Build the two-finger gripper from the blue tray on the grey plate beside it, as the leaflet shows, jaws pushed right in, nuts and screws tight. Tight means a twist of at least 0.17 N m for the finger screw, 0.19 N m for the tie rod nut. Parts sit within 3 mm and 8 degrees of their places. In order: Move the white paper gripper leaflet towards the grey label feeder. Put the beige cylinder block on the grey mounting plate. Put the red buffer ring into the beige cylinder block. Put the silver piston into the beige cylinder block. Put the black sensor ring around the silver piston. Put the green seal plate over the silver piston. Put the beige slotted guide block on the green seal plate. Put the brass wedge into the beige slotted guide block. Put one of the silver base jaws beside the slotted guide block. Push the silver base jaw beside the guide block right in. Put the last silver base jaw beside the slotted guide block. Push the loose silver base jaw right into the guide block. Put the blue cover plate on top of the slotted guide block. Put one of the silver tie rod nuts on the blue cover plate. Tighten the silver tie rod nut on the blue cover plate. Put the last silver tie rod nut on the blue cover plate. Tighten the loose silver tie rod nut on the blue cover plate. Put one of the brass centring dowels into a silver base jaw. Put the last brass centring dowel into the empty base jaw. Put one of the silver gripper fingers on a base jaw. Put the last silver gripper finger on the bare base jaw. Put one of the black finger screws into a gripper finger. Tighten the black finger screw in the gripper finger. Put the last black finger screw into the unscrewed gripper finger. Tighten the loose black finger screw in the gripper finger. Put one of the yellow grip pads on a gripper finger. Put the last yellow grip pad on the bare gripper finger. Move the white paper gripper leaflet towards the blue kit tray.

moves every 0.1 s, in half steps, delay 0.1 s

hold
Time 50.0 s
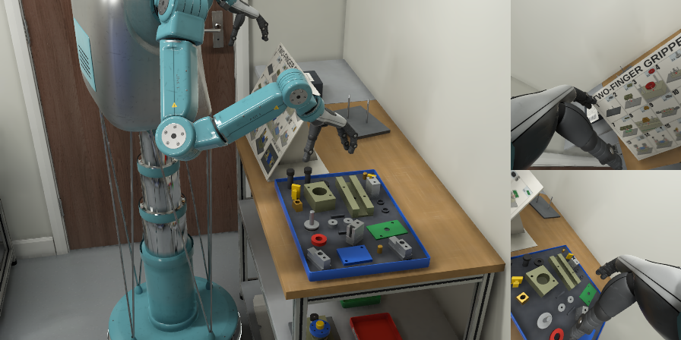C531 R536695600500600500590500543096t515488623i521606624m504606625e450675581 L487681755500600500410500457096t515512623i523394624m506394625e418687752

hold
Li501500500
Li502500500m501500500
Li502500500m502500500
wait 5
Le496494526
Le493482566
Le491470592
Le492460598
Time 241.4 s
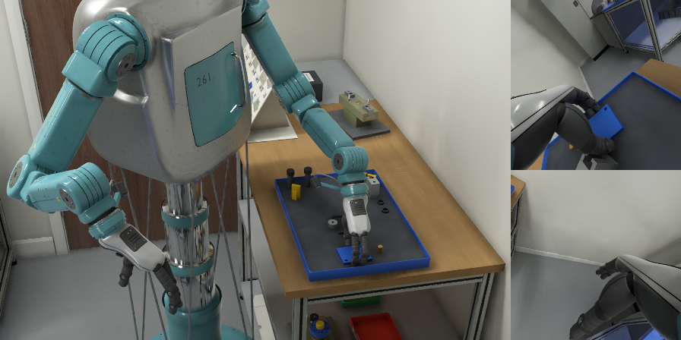C531 R445695476500600500586500449096t515488623i521606624m504606625e382675536 L551748569500600500479500598055t515490624i524420625m507420625e518681656

Lt500495500i499502500m500502500
Lt501491499i499503499m500503499
hold
L500504502t501491499i500504499m500505499
L500500502
L500494502
L500490502
L502486500
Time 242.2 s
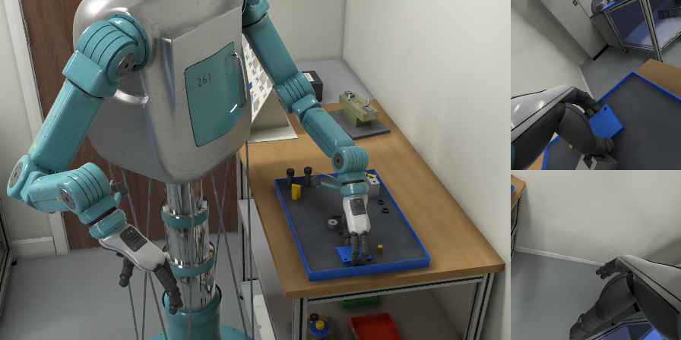C531 R445695476500600500586500449096t515488623i521606624m504606625e382675536 L551747570500600500479500598054t515489624i524420625m507421625e518681656

L500486500
L500488498
hold
hold
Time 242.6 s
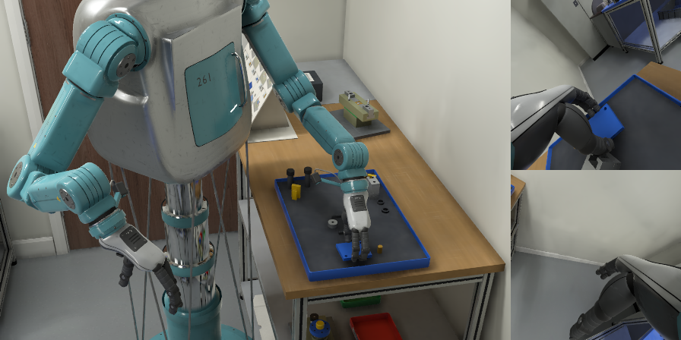C531 R445695476500600500586500449096t515488623i521606624m504606625e382675536 L551745569500600500479500598054t515489624i524420625m507421625e518681657

hold
L500496500
L500490500t499491500
L500470500
L500446502
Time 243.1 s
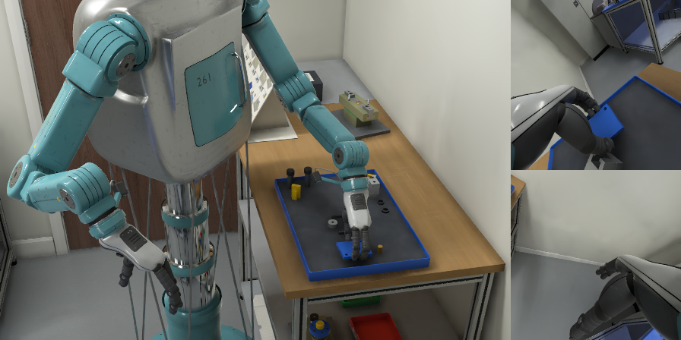C531 R445695476500600500586500449096t515488623i521606624m504606625e382675536 L551742569500600500479500598054t515489624i524420625m507420625e519681657

L501424506500498500500
L503416515500494500500
L508428544500480500500
L511450578500468500500
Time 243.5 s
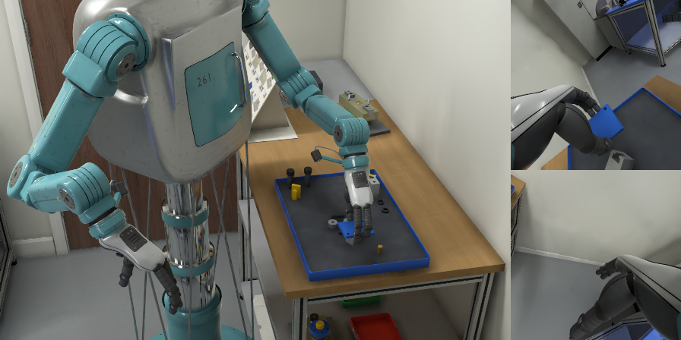C531 R445695476500600500586500449096t515488623i521606624m504606625e382675536 L552726574500600500473500596054t514489624i524420625m507420625e520680664

L515472601500458500500
L517488611502454500500
L519498614502454500500
L521500614500454500500
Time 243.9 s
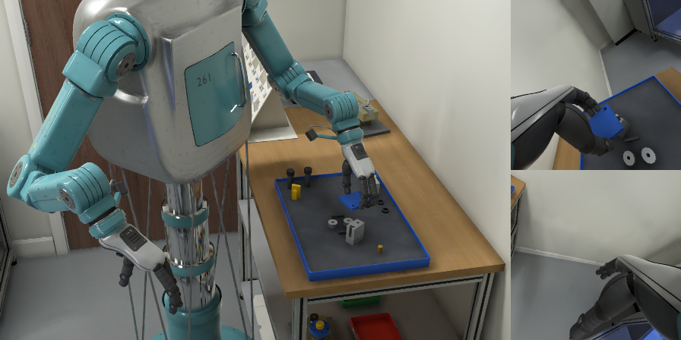C531 R445695476500600500586500449096t515488623i521606624m504606625e382675536 L555722596500600500444500583054t514489624i524420625m507420625e513682682

L519498614500456500500
L518498616502458500500e452490570
L519498614502460500500
L519500614502460500500t501491499i500504500
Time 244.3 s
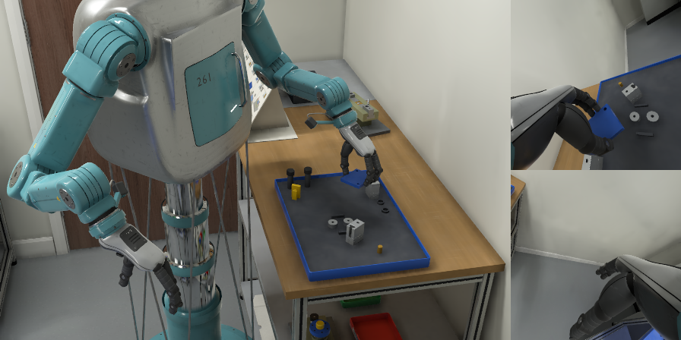C531 R445695476500600500586500449096t515488623i521606624m504606625e382675536 L559721620500600500421500561054t514489624i524420625m507420625e503679698

L519500614500462500500
L519500614500462500500
L519498614502464500500
L519498614502466500500
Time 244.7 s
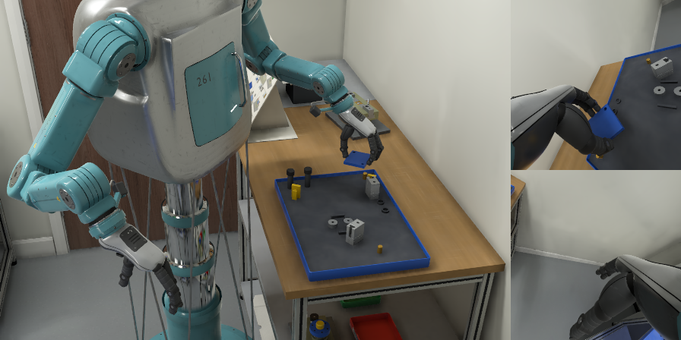C531 R445695476500600500586500449096t515488623i521606624m504606625e382675536 L563721645500600499407500537054t515489624i524420625m507420625e494674711

L519500614502468500500
L516500615502470500500
L517500613500470500500
L519500614500472500500
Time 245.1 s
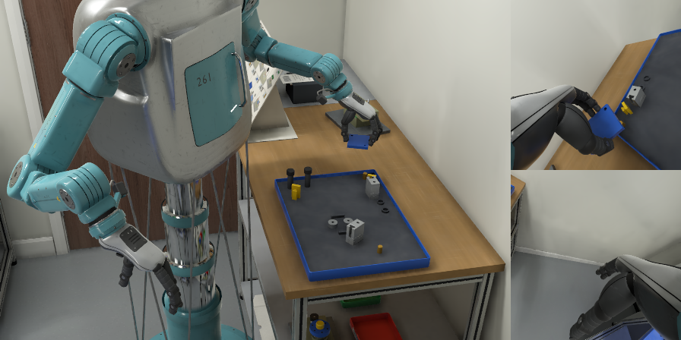C531 R445695476500600500586500449096t515488623i521606624m504606625e382675536 L566721666499600500402499518054t515489624i524420625m507420625e488669717

L519500614502472500500
L519500614502474500500
L517500613500476500500
L517500613500478500500
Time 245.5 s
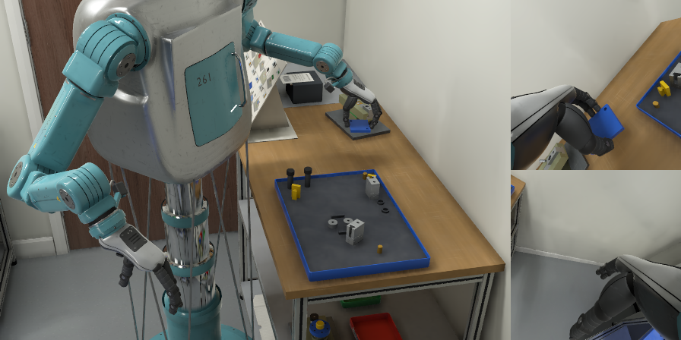C531 R445695476500600500586500449096t515488623i521606624m504606625e382675536 L570721693499600499400499497054t515489624i524420625m507420625e481662724

L519500614502478500500e496474520
L519502614502480500500e502474519
L519502614502482500500e505476517
L519502614500482498500e509476516
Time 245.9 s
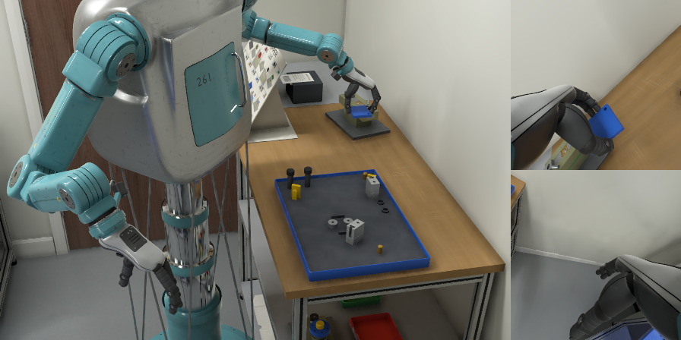C531 R445695476500600500586500449096t515488623i521606624m504606625e382675536 L574721717499600499402498482054t515489624i524420625m507420625e481657728

L519500614500484498500e517476516
L517500613502486500500
L517500611502488500500
L517504603500488500500
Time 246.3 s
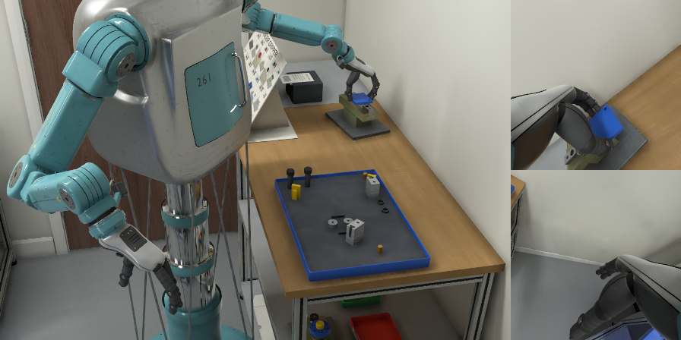C531 R445695476500600500586500449096t515488623i521606624m504606625e382675536 L577722741499600499404499472054t515489624i524420625m507420625e485651731

L512512576500490500500t502491500m499505499
L508520542
L503516517
hold
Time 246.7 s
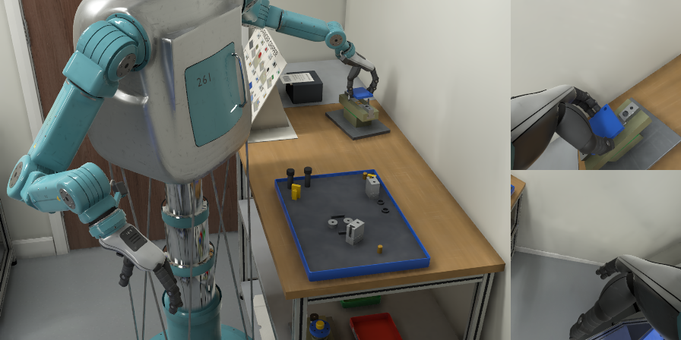C531 R445695476500600500586500449096t515488623i521606624m504606625e382675536 L579725752499600498405498468054t516489625i524420625m506421625e491651731

hold
hold
Lt499491499
L500500500
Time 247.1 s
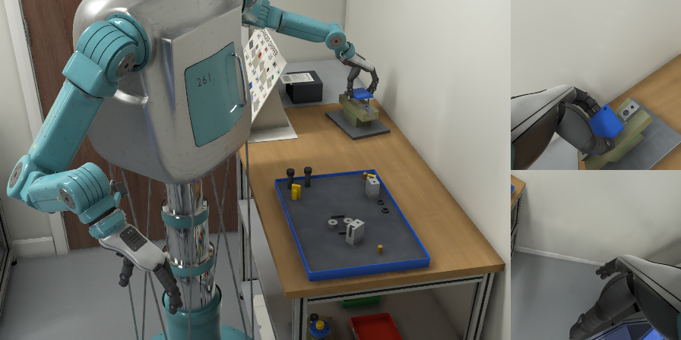C531 R445695476500600500586500449096t515488623i521606624m504606625e382675536 L579725752499600499405499468054t516489625i524420625m506421625e491651731

hold
L500500500
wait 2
L498506502504496499500
L496510501506492499500
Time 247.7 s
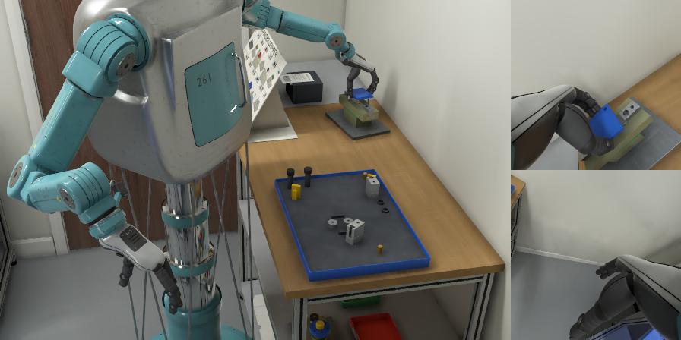C531 R445695476500600500586500449096t515488623i521606624m504606625e382675536 L579725752499600499405499467054t515489624i524420625m506421625e490651730

L498510500
L500510500502498500500
L500510500
L500508500
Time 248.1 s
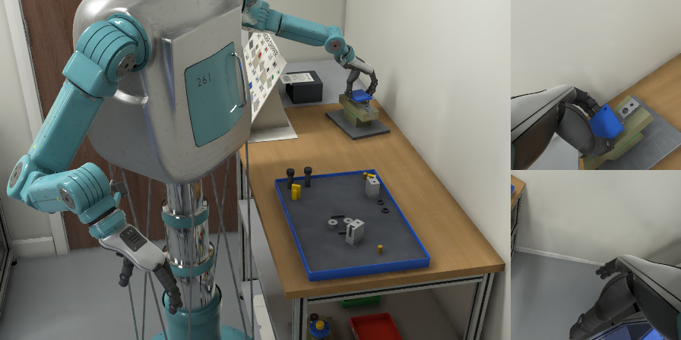C531 R445695476500600500586500449096t515488623i521606624m504606625e382675536 L579727753499600502407500464054t515489624i524420625m506421625e490653729

hold
hold
L500500500
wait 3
L500506498
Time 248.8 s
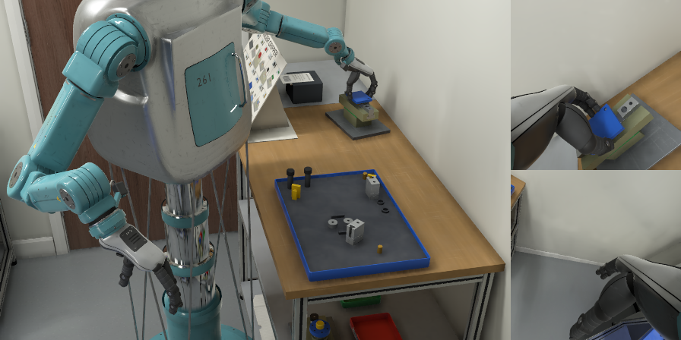C531 R445695476500600500586500449096t515488623i521606624m504606625e382675536 L579728753499600502407500464054t515489624i524420625m506421625e491653729

L500512498
L498514500
L500512500
L500510500
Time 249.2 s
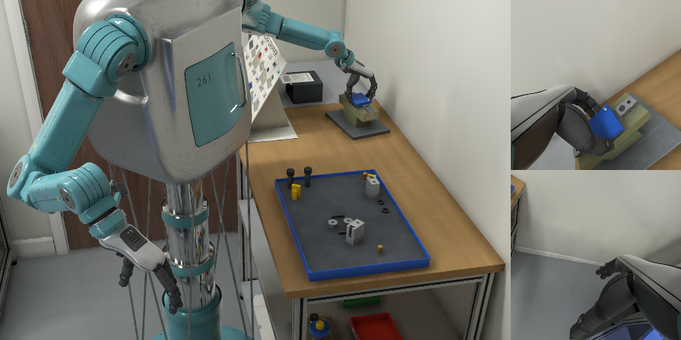C531 R445695476500600500586500449096t515488623i521606624m504606625e382675536 L579731752499600502407500464054t515489624i524420625m506421625e491655728

L500508500
hold
hold
hold
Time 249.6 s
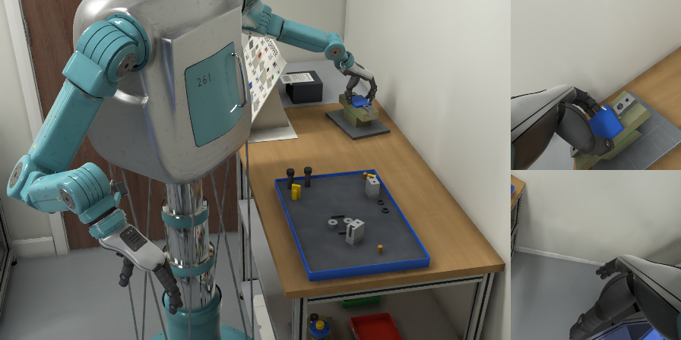C531 R445695476500600500586500449096t515488623i521606624m504606625e382675536 L579732752499600502407500464056t515491624i524420625m506420625e492655728

L500502500t500496500i500502500m500502500
Lt500501500i500501500m500501500
Li500499500m500499500
Lt500501500i500498500m500498500
Lt500502500i500497500m500497500
Lt500503500i500497500m500497500
Lt500503500i500495500m500495500
Lt500501500
hold
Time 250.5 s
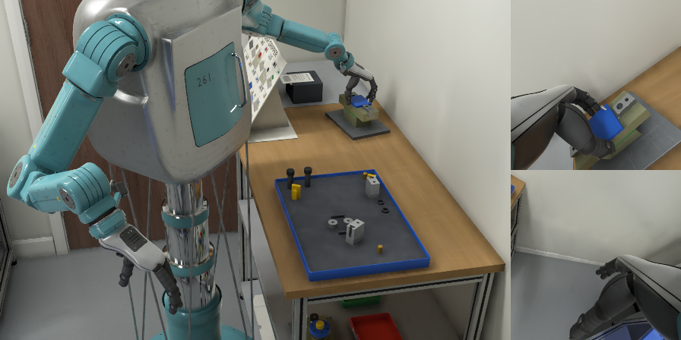C531 R445695476500600500586500449096t515488623i521606624m504606625e382675536 L579732752499600502407500464064t515494624i524415625m506415625e492655728

hold
hold
hold
L500486498
L500462498
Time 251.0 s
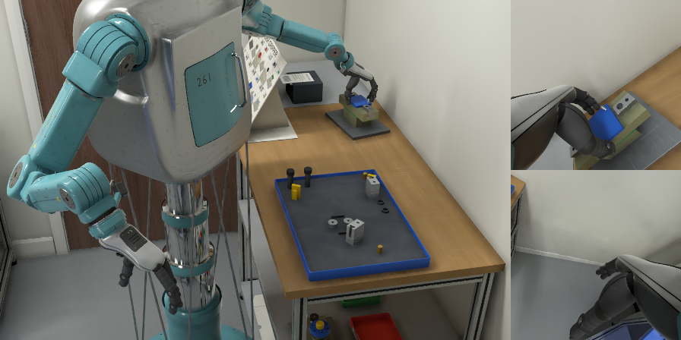C531 R445695476500600500586500449096t515488623i521606624m504606625e382675536 L579731752499600502407500464065t515494624i524414625m506414625e491655728

L503454476500504500500
L508462436500510500500
L513480403500516500500
L514496385500520500500e499510494
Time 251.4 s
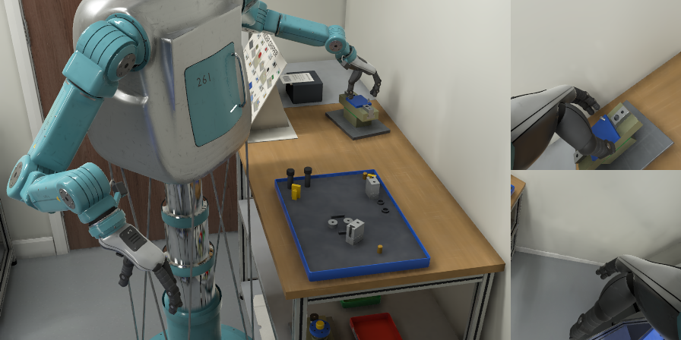C531 R445695476500600500586500449096t515488623i521606624m504606625e382675536 L580724744499600502405500469065t515494624i524414625m506414625e489653730

L514504378498522500500
L510506376498522500500
L506508377498522500500
L502508376498524500500
